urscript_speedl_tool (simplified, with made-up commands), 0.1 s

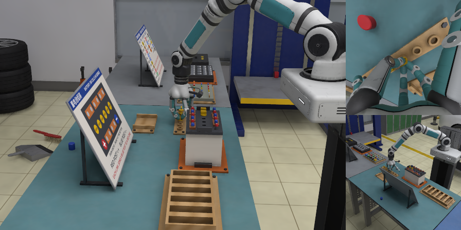R 42 647 1757, 0 100 0, -100 0 6, 4, tips 0 -6 145, 117 -38 125, 6 10 146, -7 10 146, -113 -37 129. Base. Camera 684, 0 34 94, 100 -1 0

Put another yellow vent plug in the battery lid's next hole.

speedl(in_tool([0.014, -0.006, -0.122, 0.01, 0.01, -0.09]), a=5)
rq_move(254)
set_thumb([0.000, 0.000, 0.000])
set_index([0.000, 0.000, 0.000])
set_middle([0.000, 0.000, 0.000])
set_ring([0.000, 0.000, 0.000])
set_little([0.000, 0.000, 0.000])
set_base([0.000, 0.000, 0.00])
